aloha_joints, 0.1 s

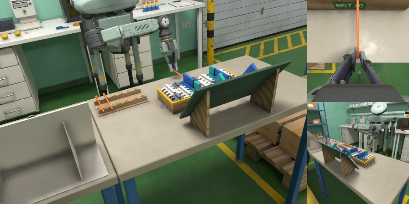R joints 39 111 -73 125 -83 91 -91, 624 177 902, 35 0 -94, 0 -100 0, 11. Torso joints 552. Base. Camera 1792 -378 1462, -81 29 -51, 39 91 -10
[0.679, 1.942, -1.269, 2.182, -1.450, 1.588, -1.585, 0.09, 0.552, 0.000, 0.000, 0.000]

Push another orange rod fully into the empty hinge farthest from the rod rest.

[0.677, 1.940, -1.276, 2.169, -1.457, 1.586, -1.598, 0.00, 0.552, 0.000, 0.000, 0.000]
